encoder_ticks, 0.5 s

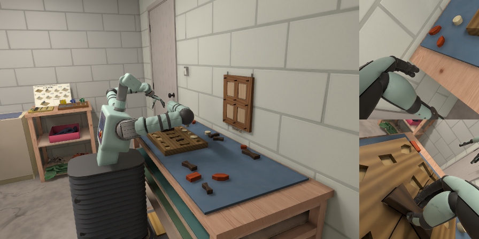R joints 108 44 -74 108 118 -60 10, 432 71 69, 1 1 -100, -4 100 1, 14, tips 13 26 104, 17 52 105, 4 53 105. L joints 96 116 -74 103 131 -68 13, 498 460 145, -1 -1 -100, -97 25 0, 81, tips 13 10 103, 18 -89 104, 3 -90 105. Torso joints 140. Base. Camera -112 -1420 568, 38 89 -27, 91 -40 -3
3277,2552,1204,3282,3394,1364,2163,14,13,26,104,17,52,105,4,53,105,3139,3369,1211,3216,3543,1280,2199,81,13,10,103,18,-89,104,3,-90,105,140,0,0,2048

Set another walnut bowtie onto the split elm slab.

3263,2548,1198,3283,3377,1372,2160,0,14,41,99,17,44,103,4,47,103,3138,3367,1211,3214,3543,1279,2199,81,13,10,103,18,-89,104,3,-90,105,140,0,0,2048
